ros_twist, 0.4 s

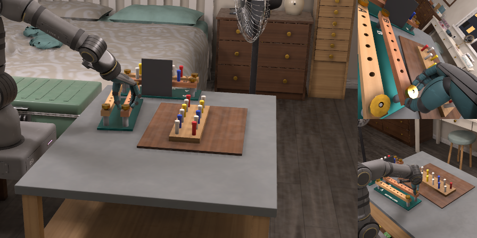R 432 92 80, 0 0 -100, 77 64 0, 28, tips 12 19 104, 17 60 105, 3 59 105. Base. Camera 834 -1588 662, -13 93 -34, 99 15 2

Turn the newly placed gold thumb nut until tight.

twist: {linear: {x: -0.001, y: 0.002, z: -0.005}, angular: {x: 0.00, y: 0.00, z: -0.51}}
gripper: {position: 0.005}
thumb: {thumb_x: 0.003, thumb_y: 0.042, thumb_z: -0.012}
index: {index_x: 0.000, index_y: -0.028, index_z: -0.007}
middle: {middle_x: 0.000, middle_y: -0.014, middle_z: -0.004}
cmd_vel: {linear: {x: 0.000, y: 0.000}, angular: {z: 0.000}}
